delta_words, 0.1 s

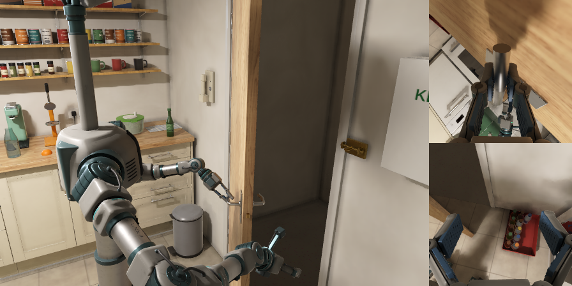R 230 721 860, 61 59 53, 66 -1 -75, 96. L 67 727 1307, 69 60 -40, 69 -72 13, 14. Base. Camera 1735, 0 33 94, 100 0 0

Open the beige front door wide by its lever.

R near 1 tipaway 0 L right 19 down 2 near 7 tipaway 1 cw 1 close 14 B485503504
